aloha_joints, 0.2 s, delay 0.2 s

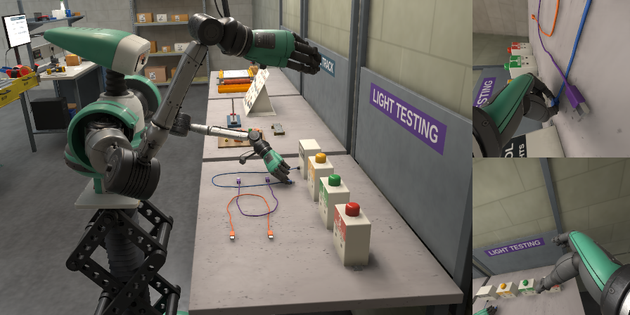R joints 84 67 -21 87 -90 82 -127, 493 -374 591, 38 72 -57, 92 -36 16, 96, tips 15 -12 123, 21 106 124, 4 106 125, -13 107 122, -28 104 102. L joints 35 51 -41 79 104 -41 -116, 587 261 14, 70 -4 -72, 5 100 -1, 3, tips 15 -33 124, 16 -58 125, 6 -44 70, -10 -40 62, -21 -39 57. Torso joints 321. Base. Camera 350 -1302 733, 2 93 -36, 100 -4 -4
[0.605, 0.884, -0.718, 1.379, 1.809, -0.723, -2.032, 0.04, 0.015, -0.033, 0.124, 0.016, -0.058, 0.125, 0.006, -0.044, 0.070, -0.010, -0.040, 0.062, -0.021, -0.039, 0.057, 1.469, 1.176, -0.362, 1.515, -1.576, 1.431, -2.218, 1.00, 0.015, -0.012, 0.123, 0.021, 0.106, 0.124, 0.004, 0.106, 0.125, -0.013, 0.107, 0.122, -0.028, 0.104, 0.102, 0.321, 0.000, 0.000, 0.000]

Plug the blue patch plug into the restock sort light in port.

[0.616, 0.900, -0.728, 1.423, 1.780, -0.713, -1.971, 0.00, 0.017, -0.048, 0.119, 0.019, -0.045, 0.120, 0.006, -0.044, 0.067, -0.010, -0.040, 0.058, -0.021, -0.040, 0.053, 1.468, 1.177, -0.362, 1.516, -1.575, 1.431, -2.218, 1.00, 0.015, -0.012, 0.123, 0.021, 0.106, 0.124, 0.004, 0.106, 0.125, -0.013, 0.107, 0.122, -0.028, 0.104, 0.102, 0.321, 0.000, 0.000, 0.000]
